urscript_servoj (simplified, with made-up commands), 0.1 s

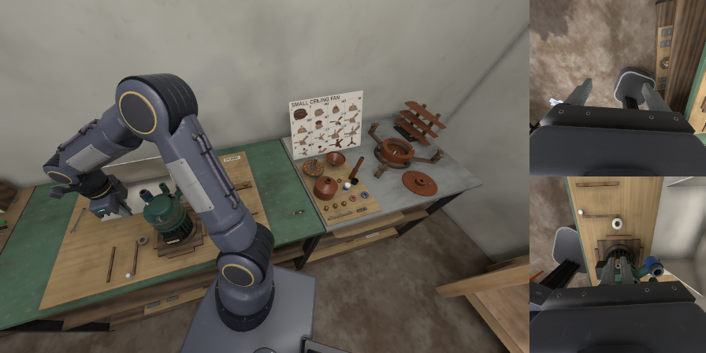R joints 2 28 0 93 -23 60 -23, 487 -258 236, 0 0 -100, 55 -84 0, 9. L joints -34 32 -77 86 16 74 -26, 436 400 324, -1 -1 -100, 26 -96 1, 92. Torso joints 565. Base. Head -76 52. Camera -9 -73 792, 14 -60 -78, -97 -24 0
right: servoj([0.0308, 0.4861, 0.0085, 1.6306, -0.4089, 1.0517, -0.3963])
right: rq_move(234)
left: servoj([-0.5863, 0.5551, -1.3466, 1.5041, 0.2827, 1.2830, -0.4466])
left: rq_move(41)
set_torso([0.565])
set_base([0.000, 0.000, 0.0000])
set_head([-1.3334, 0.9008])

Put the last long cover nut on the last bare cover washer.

right: servoj([0.0464, 0.4072, -0.0298, 1.6308, -0.3765, 1.1078, -0.3073])
right: rq_move(255)
set_base([0.000, 0.000, 0.0003])
